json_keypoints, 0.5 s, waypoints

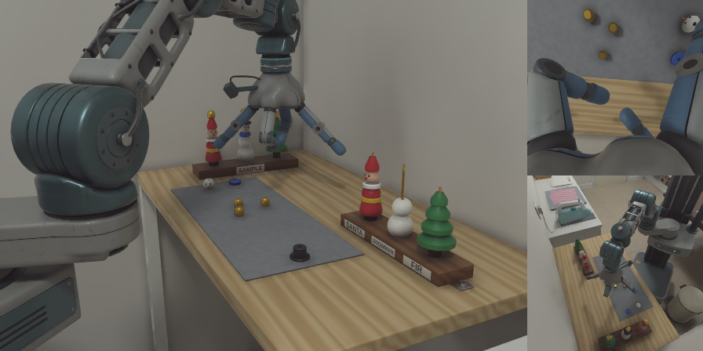R 638 -156 97, 0 0 -100, 99 16 0, 26, tips 0 -23 127, 124 0 138, 0 22 127, -124 0 138. Camera -289 -586 370, 85 43 -30, 44 -90 -2
{"arm": {"points": [638.8, -155.6, 216.9, 615.7, -159.6, 97.0, 661.2, -152.2, 96.9], "thumb": [0.0, -22.8, 127.0], "index": [123.8, 0.0, 138.3], "middle": [0.0, 22.3, 127.4], "ring": [-124.2, 0.0, 138.0]}}

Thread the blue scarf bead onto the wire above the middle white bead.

{"arm": {"points": [687.7, -28.4, 158.1, 665.7, -33.0, 38.0, 710.7, -23.9, 38.2], "index": [124.2, 0.0, 138.1], "middle": [0.0, 22.1, 127.3], "ring": [-123.7, 0.0, 138.7]}}
